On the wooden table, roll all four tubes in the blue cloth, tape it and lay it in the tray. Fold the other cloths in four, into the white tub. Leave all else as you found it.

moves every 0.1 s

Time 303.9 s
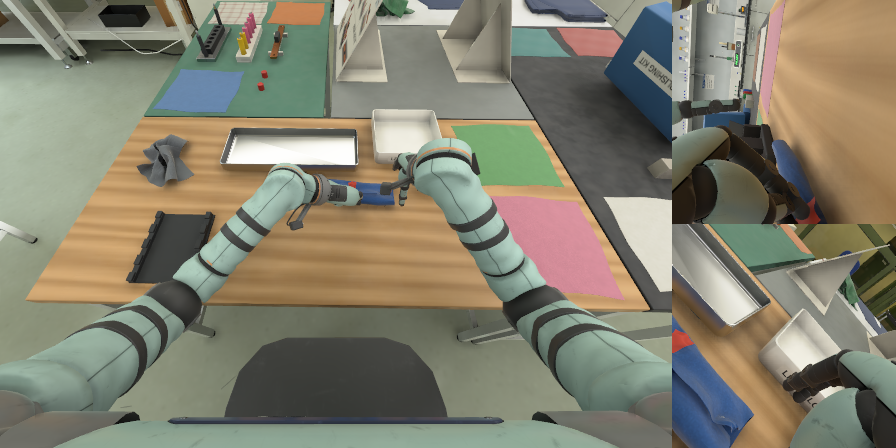C559 R537611345500600509500491600081t513492604i518588605m503588605e583606274 L510624345526581553404519518000t511454601i517465602m504468601e429609276 E500552

Lt504483490
Lm500502499
Lt505484491
hold
hold
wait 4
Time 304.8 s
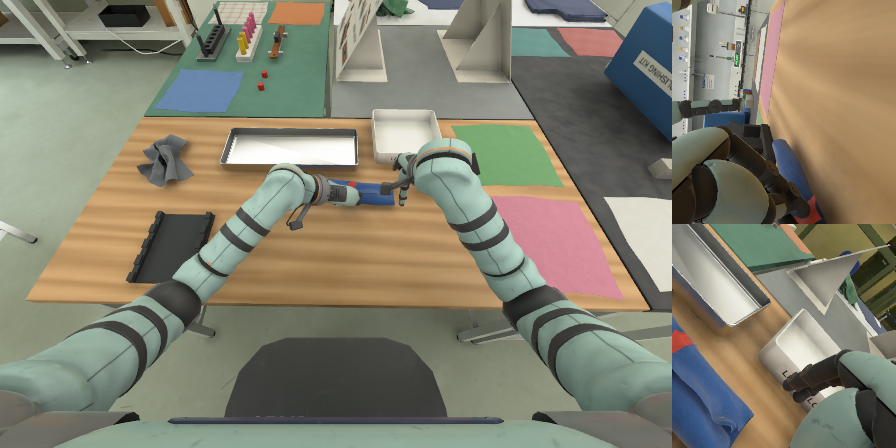C559 R537611345500600509500491600081t513492604i518588605m503588605e583606274 L510624345526581553404519518000t511453601i517464603m504468601e429609276 E500552

hold
hold
hold
hold
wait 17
L500499500
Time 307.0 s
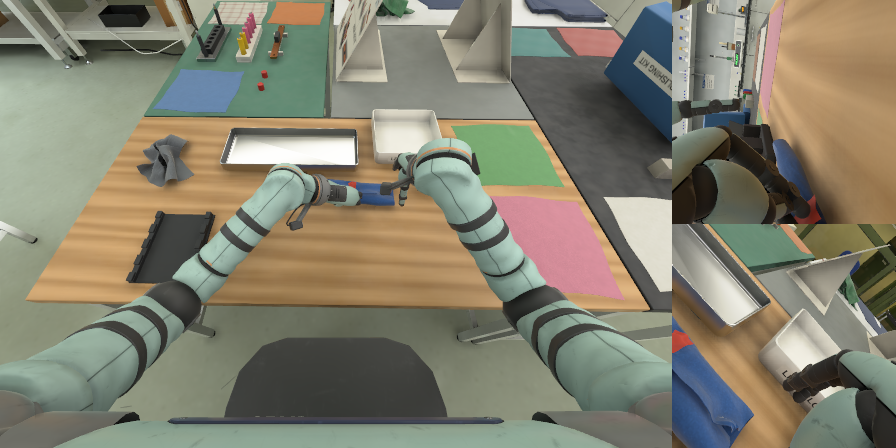C559 R537611346500600509500491600081t513492604i518588605m503588605e583606274 L510624345526581553404519518000t511453601i517464603m504468601e429609276 E500552

L500501500
L500502500
L500502500
L500501500
L499501500
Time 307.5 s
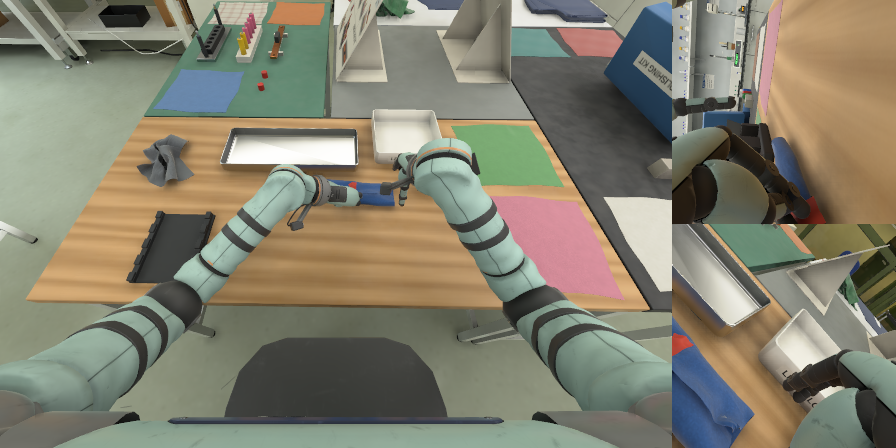C559 R537611346500600509500491600081t513492604i518588605m503588605e583606274 L510625346526581553404520518000t511453601i517464603m504469601e429609276 E500552

L499502500
hold
L500502500
hold
hold
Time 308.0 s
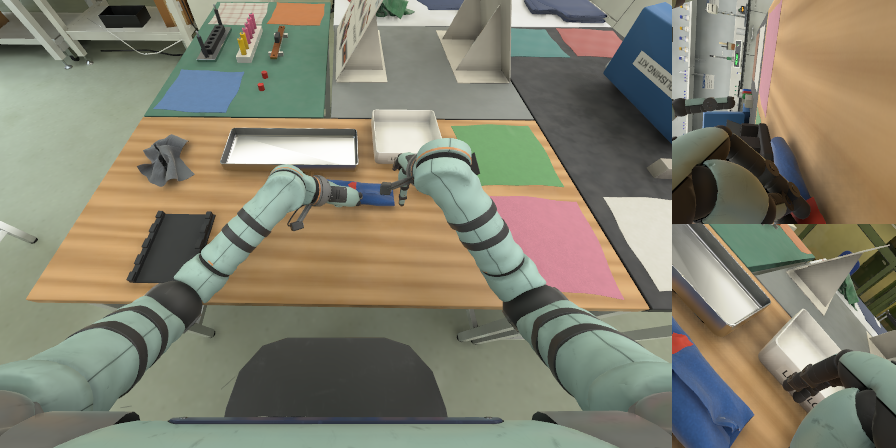C558 R537611346500600509500491600081t513492604i518588605m503588605e583606274 L511626346526580553404520518000t511453601i517465603m504469601e429609276 E500552

hold
L499499499i498511494
L498496498t503500500i500498501m499489505
L497491497499498500500t500531507i503471506m498463508
L495487496498497499500t501549505i501456504m499448505e499501498
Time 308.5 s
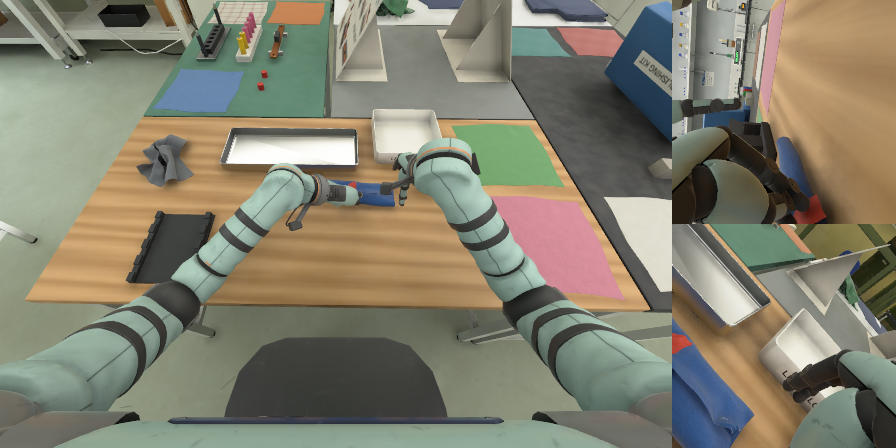C559 R537611345500600509500491600081t513492604i518588605m503588605e583606273 L509623345525581553403520515000t512454601i519456606m504464600e428609275 E500552

L494488497496493497500t500550504i502456501m498451505
L494490499494489496500t500543500i499468497m499463502
L493491501494488497500t501522496i498485496m501485497
L492493502494488497500i498493498
L492492502493488496500t500506499
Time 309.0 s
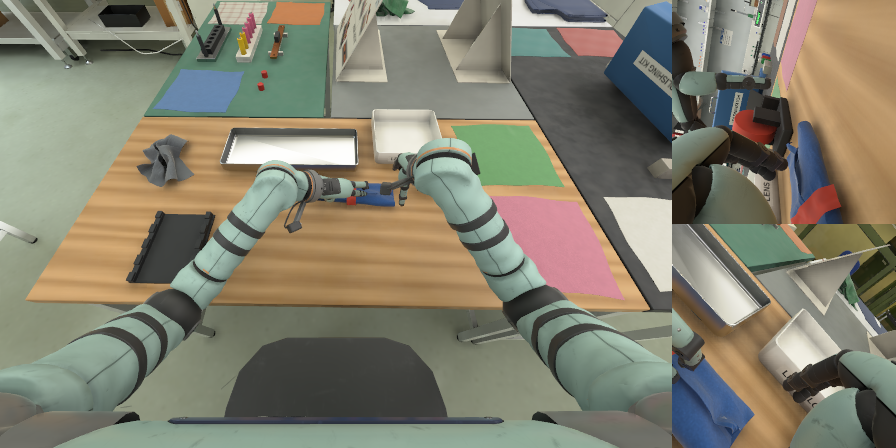C559 R537611346500600509500491600081t513492604i518588605m503588605e583606274 L505619345520585548404527493081t513508604i518415606m503413605e429611273 E500552

L491491502493487496500
L491492502494487496500m500499500
L491492502494488496500
L491492501494488497500e500501499
L490493502494488497500e496499502
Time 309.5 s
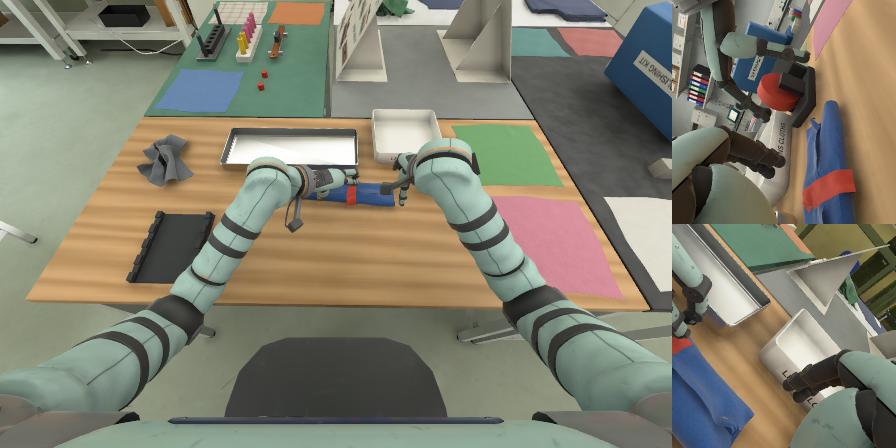C559 R537610345500600509500491600081t513492604i518588605m503588605e583606274 L500616346516590541411531467081t513509604i518413605m504412605e430612271 E500552

L490494502494487497500e498499501
L490494503494487497500e504501499
L490494502494487498500e506501499
L490495502494487499500e501499502
L489496503495487499500e496497505
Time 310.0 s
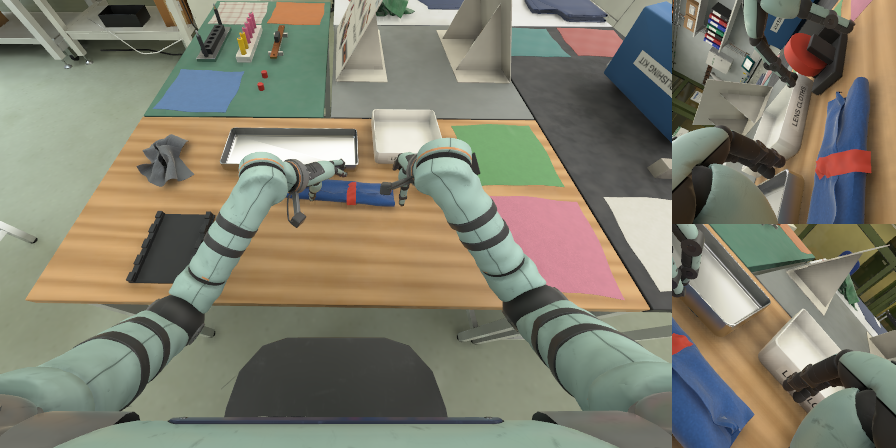C559 R537610346500600509500491600081t513492604i518588605m503588605e583606274 L494613348510594534424529442081t513509604i518413605m504412605e430612271 E500552

L488496503495487499500e499498503
L488496503494486499500e505500502
L489496502494486500500e502498504
L489497502495487500500e497496507
L489496503495487499500e500497505
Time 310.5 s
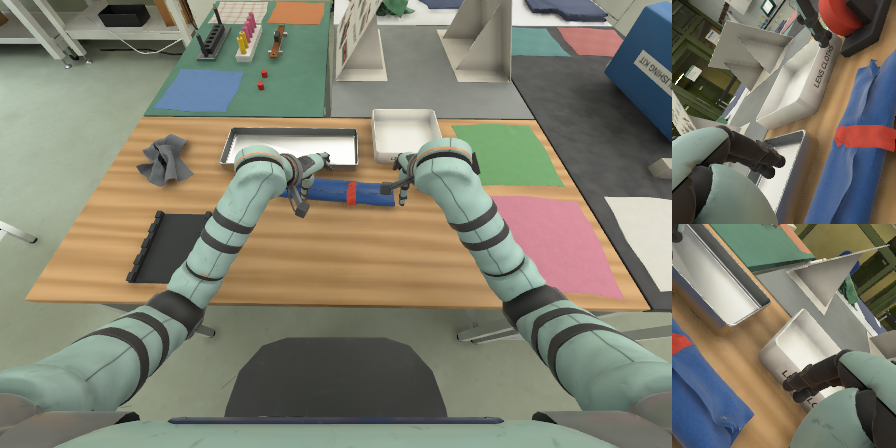C559 R537610345500600509500491600081t513492604i518588605m503588605e583606274 L488612350504597525442523422081t513509604i518413605m504412605e430611273 E500552

L489496503495487499500e506498504
L489496503494487499500e503496506
L489496503494486499500e498494508
L488497503495486500500e500495507
L488497502495487500500e501496507
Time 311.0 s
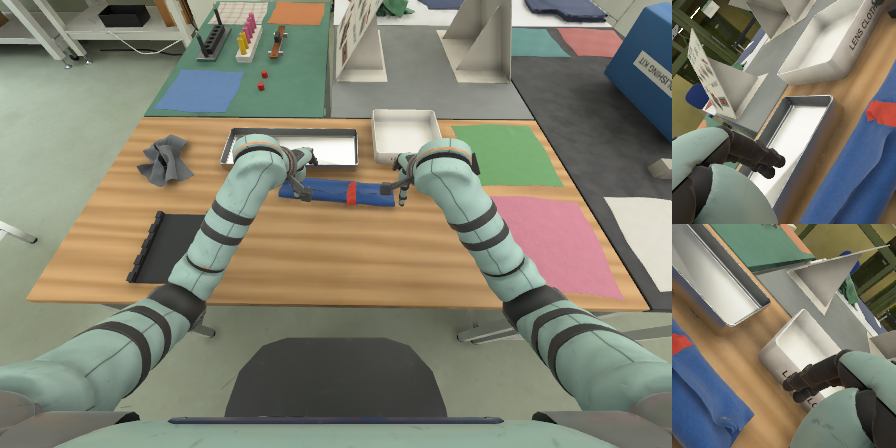C559 R537611346500600509500491600081t513492604i518588605m503588605e583606274 L481611352501599515465515407081t513509604i518413605m504412605e431609276 E500552

L488496502495487499500e499494509
L489496503495488499500e502495508
L490496503495489499500e506497506
L492497502496491500500e504497505
L494497501497493500500e500496505
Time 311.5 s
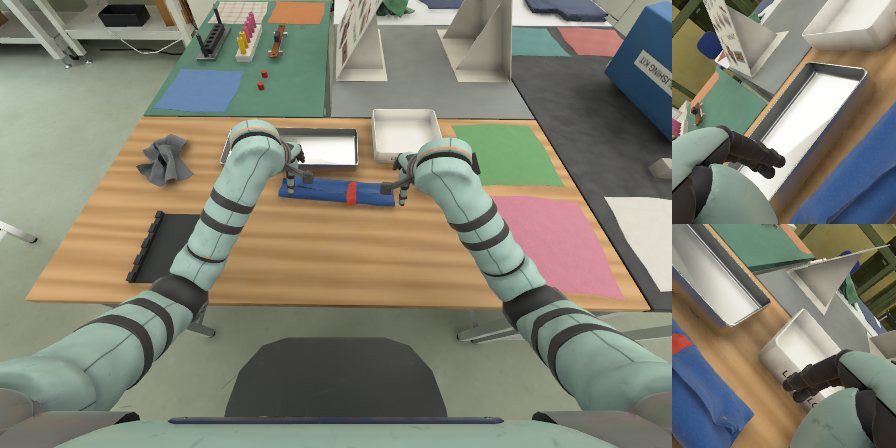C559 R537610345500600509500491600081t513492604i518588605m503588605e583606274 L476610353500600506485506401081t513509604i518413605m504412605e432607279 E500552

L496497500498495500500e497496505
L498498499499497500500e495496504
hold
L499498499
hold
hold
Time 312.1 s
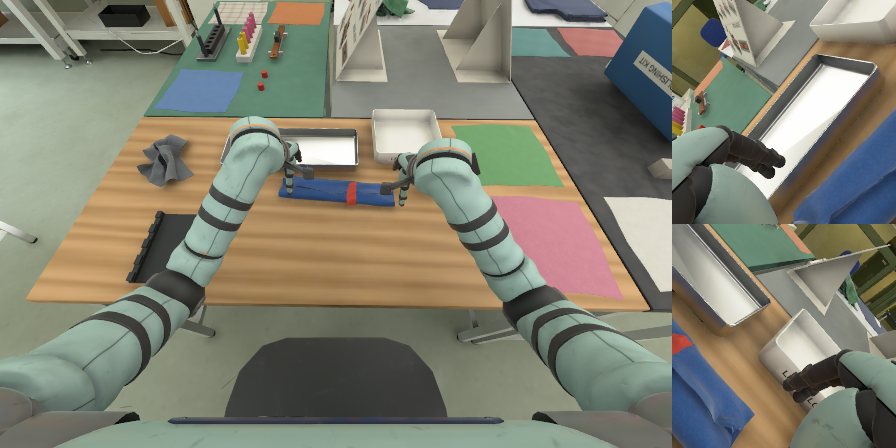C559 R537611345500600509500491600081t513492604i518588605m503588605e583606274 L475610353500600505489505401081t513509604i518413605m504412605e431606280 E500552

R498499500500501500500t500501500i500499500m500499500 L500500500t500499500i500501500m500501500
R496500501 L501501500
R492501503499501500500 L502502501
R489503505498502500500 L502503502499500500500
R486505506498503500500 L503505503
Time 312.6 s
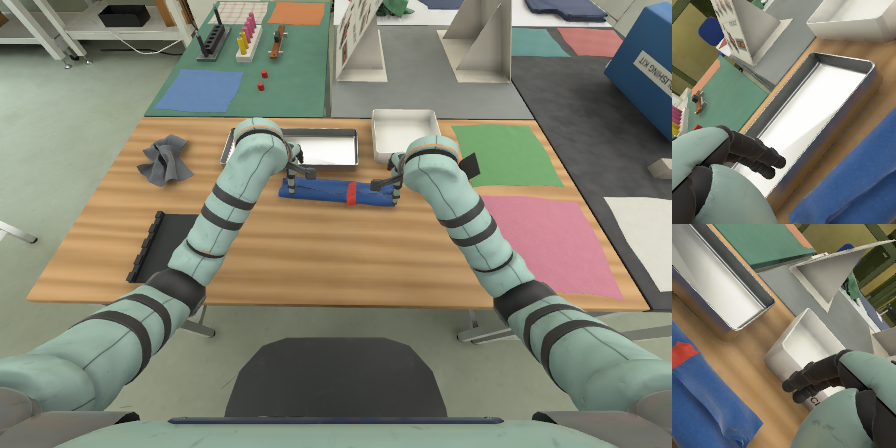C559 R533612348500600506503494600081t513493604i518587605m503587605e579606276 L476612355500600504489504401081t513508604i518414605m504413605e431606281 E500552

R484505507498503500500 L504506503499500500500
R484505507498503500500 L503506503
R485505507498503500500 L503505503499500500500
R485506507499503500500 L503506502
R486508506499503500500 L503508502499500500500
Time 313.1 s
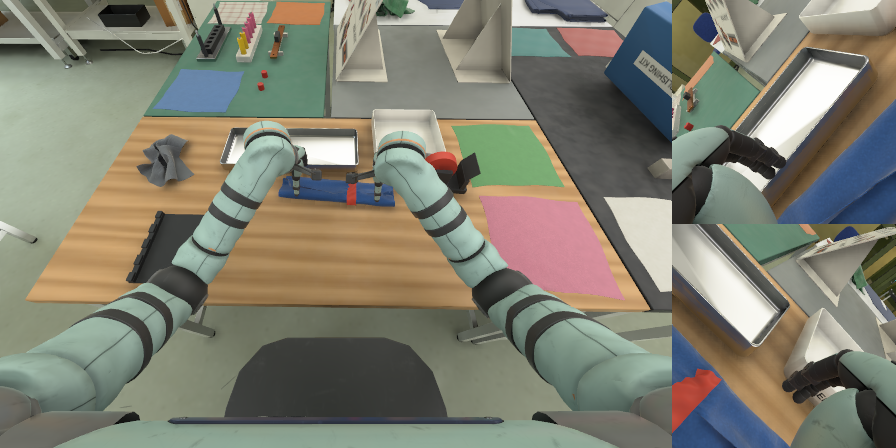C559 R524617352501600503509497600081t513493604i518587605m503587605e571605280 L478616357500600502489502401081t513508604i518414605m504413605e432605281 E500552

R491511504499503500500 L503512502
R495514502e502499502 L502514501
R498515500 L501515500
R500514499 L501514499
R500511499 L500511498
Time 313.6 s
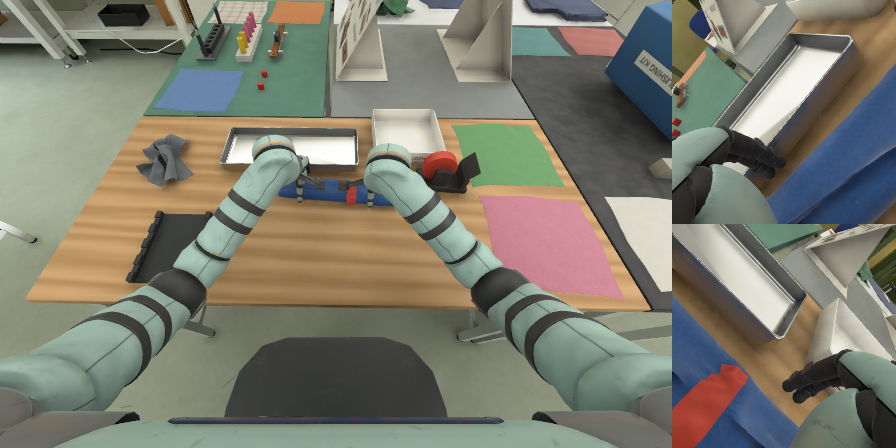C559 R522625353501600502511498599081t513493604i518587605m503587605e570605280 L479625357500600501489501401081t513508604i518414605m504413605e431606280 E500552

R500508499 L499508498
R500505499 L500505499
R500503499 L500503499
hold
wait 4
R500498498
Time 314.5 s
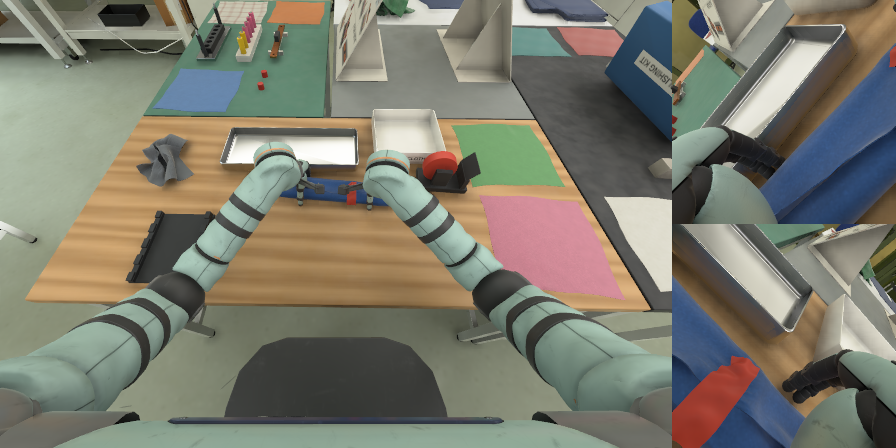C559 R522627353501600502511498599081t513493604i518587605m503587605e571606279 L479627357500600501489501401081t513508604i518414605m504413605e431607279 E500552

hold
hold
hold
Rt500508500i500492500m500494500 Lt500492500i500507500m500506500
Rt500513500i500487500m500488500 Lt500486500i500513500m500512500
Rt500514500i500487500m500488500 Lt500486500i500513500m500512500
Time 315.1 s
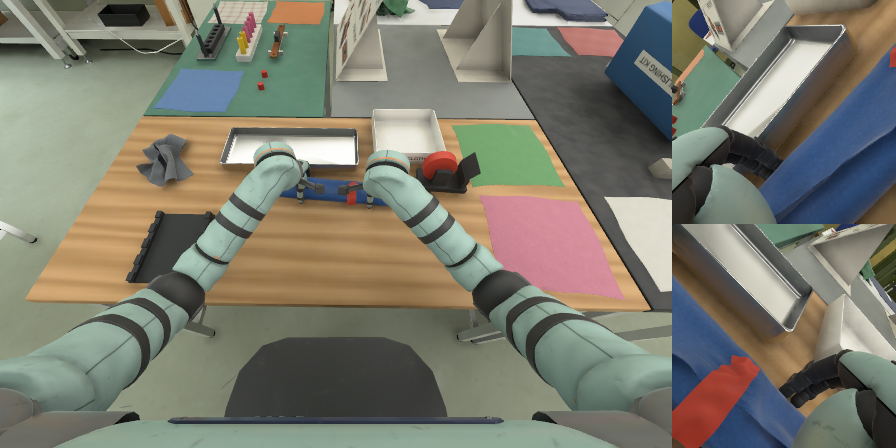C559 R522627353501600502511498599064t513501604i518577605m503579605e571606279 L479627357500600501489501401064t513498604i518423605m504421605e431607279 E500552

Rt500513500i500488500m500488500 Lt500487500i500512500m500512500
Rt500513500i500487500m500488500 Lt500487500i500513500m500512500
Rt500501500i500487500m500488500 Li500513500m500512500
Ri500499500m500488500 Lt500500501i500499500m500512500
Rt500506500i500498500m500499500 Lt500504500i500495500m500512500
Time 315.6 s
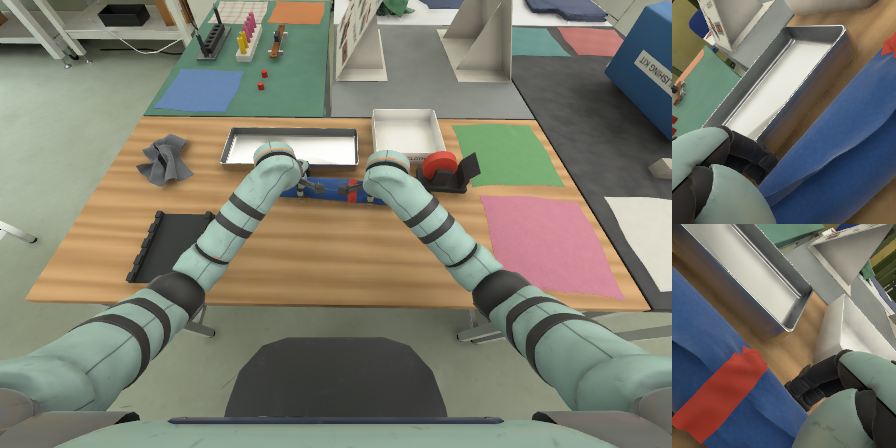C559 R522627353501600502511498599046t513506604i518567605m503564606e571606279 L479627357500600501489501401044t513491605i518432605m504436605e431607279 E500552

Rt500513499i500496499m500500499 Lt500498500i500503500m500500499
Rt501518499i500490499m500499499 Lt500489499i500510499m500499499
Rt501516498i500491499m500496499 Lt501483499i500514499m500500499
Rm500495499 Lt501484498i500510498m500503499
Rt500511498i500492499m500495499 Lt501487498i500509499m500505500
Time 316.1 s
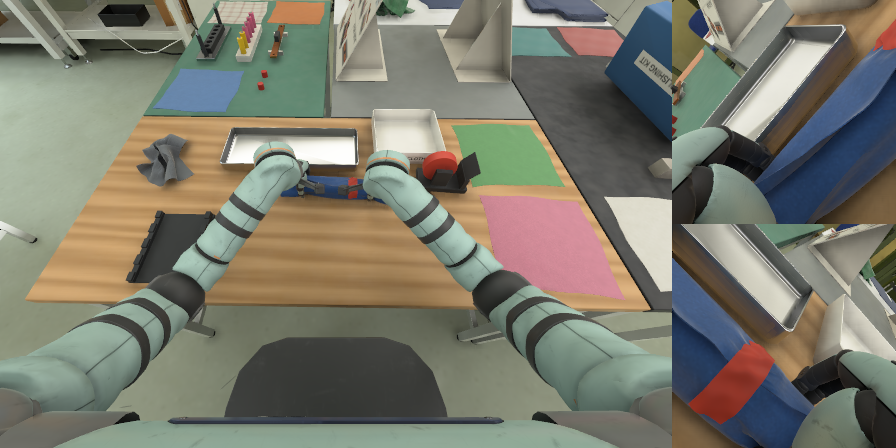C559 R522627353501600502511498599027t514522603i518559605m503562604e571606279 L479627357500600501489501401029t514481604i518441605m504439604e431607279 E500552

Rt500509498i500492499m500495499 Lt500489498i500508499m500506500
Rt500508499m500496500 Lt500490498i500509499
Rt500508499i499493499m500496500 Lt500491498i500509498m500505499
Rt500508498i499492498m500496500 Lt500492498i499509498m500505499
Rt500509498m500496500 Lt500492498
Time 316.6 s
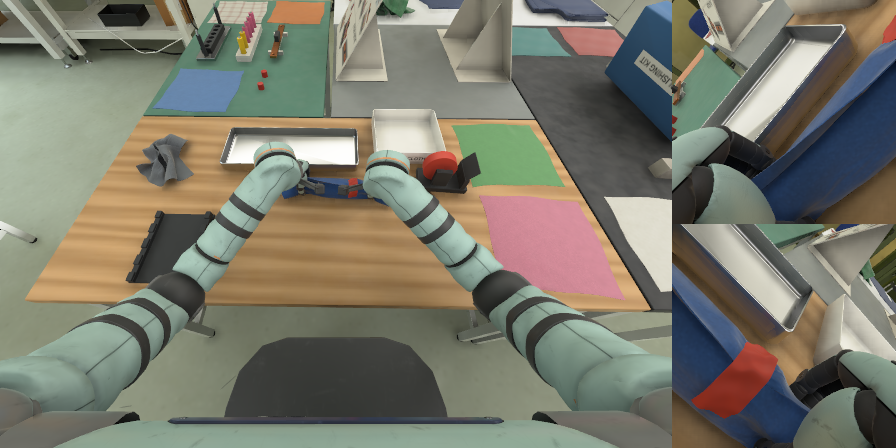C559 R522627353501600502511498599016t513527603i517555604m503556604e571606279 L479627357500600501489501401018t514475603i518445605m504445604e431607279 E500552

Ri500493498m500496499 Lt500492498i499508498
Rt500507499i500493499m500497500 Lt500491498i500508498m500503499
Lm500504499
Rt501508498i500492499m500497500 Li500509498
Rt501509497i500491498m500496499
R500498499t501508498 L500498499t501490498
R500496499t500507498i500493498 L500497499m500504499
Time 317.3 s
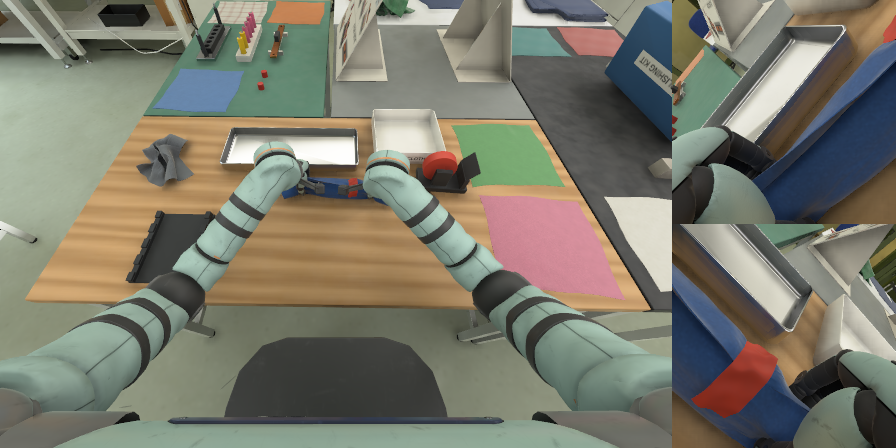C559 R522627353501600502511498599015t513527603i518554605m503554605e571606279 L479627357500600501489501401017t513476603i518446605m503446604e431607279 E500552

R500493499t500506498 L500494499i500509497
R500490499t500505499i500495499m500498500 L500490499m500504499
R499488499t500505499 L499487500t500490498i500508498
R498486500t500504499 L499485500t500492498i499507498
R497485502500499500500t500504499i499496499 L497485501500499500500i499506499m500503500
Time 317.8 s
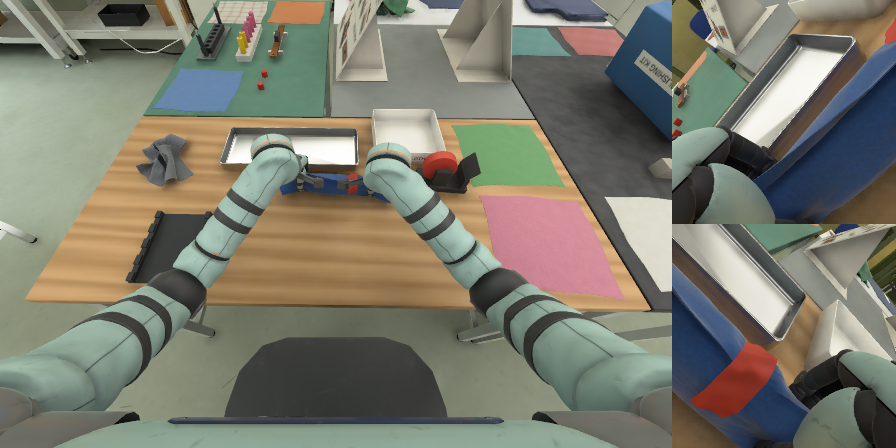C559 R522623353500600502511498599015t513526604i518553605m503554605e569605280 L478622357500600501489501401017t513476604i518447605m503447605e431606280 E500552

R496486505500498500500t500503500i500497500m500499500 L496487502500498500500t500494499m500502500
R495487506500497500500t500502500i500498500 L495488502500498500500t500495499i500505499
R494488506500497500500t500501500 L494488503500497500500t500496499i500504499
R494489506500498500500t500502500 L494489503t500497499e497494506
R495490506500498500500 L494490503500498500500i500503500
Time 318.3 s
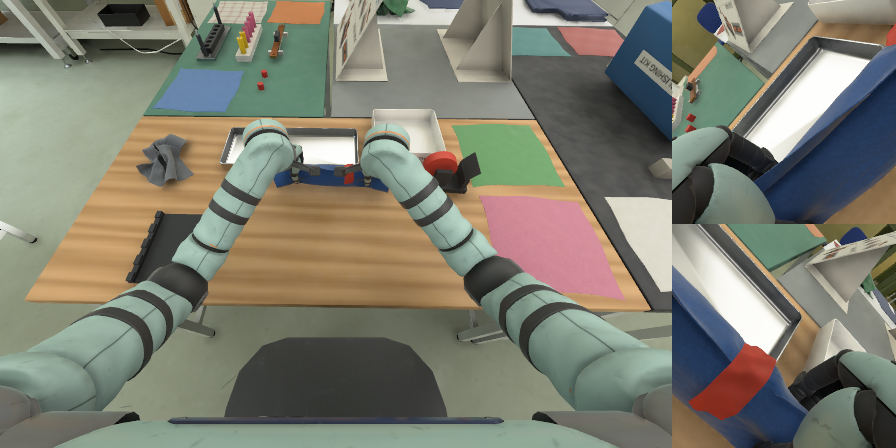C559 R519617357500600501507499600017t513524604i518553606m503553605e566602284 L476617359500600501494501400018t513477604i518447605m503447605e432604282 E500552

R495491505501498500500t500502500 L495491502500498500500t500498500m500501500
R496493504 L496492501i500502500
R497494503500499501500 L497494501501499500500
R499495501 L498496500
R500496500 L500497499m500501500
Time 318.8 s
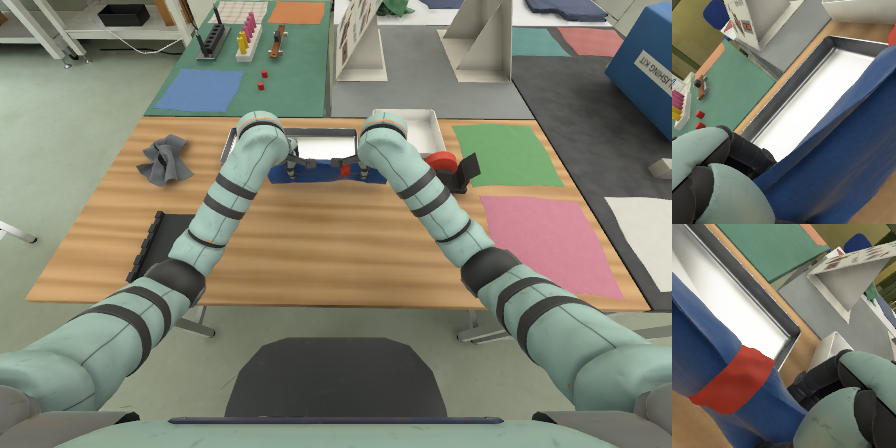C559 R517614359500600501504499600017t513524605i518553606m503553605e565600287 L473614361500600502496502400018t513478605i518447606m503448605e431603283 E500552

R500497499 L500497499
hold
hold
hold
hold
